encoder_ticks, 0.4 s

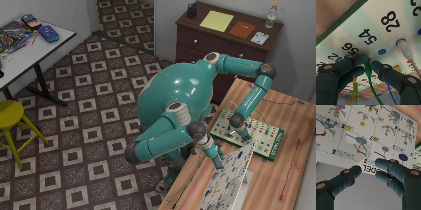R joints 147 131 -77 123 117 -93 -90, 368 -396 1079, 46 21 -87, -49 87 -5, 22, tips 0 -20 145, 12 19 146, -12 19 146. L joints 140 24 -105 110 -80 89 -113, 391 31 811, 20 47 -86, -77 62 16, 6, tips 0 12 144, 12 -9 145, -12 -13 146. Torso joints 357. Base. Camera 488 -1174 2193, -33 61 -72, 88 48 0
3719,3538,1177,3450,3384,990,1026,22,0,-20,145,12,19,146,-12,19,146,3637,2325,858,3300,1134,3055,766,6,0,12,144,12,-9,145,-12,-13,146,357,0,0,2048

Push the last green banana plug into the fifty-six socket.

3720,3538,1177,3450,3384,990,1026,21,0,-19,146,12,19,146,-12,20,147,3645,2317,872,3289,1149,3065,764,23,0,21,145,12,-21,147,-12,-20,146,357,0,0,2048
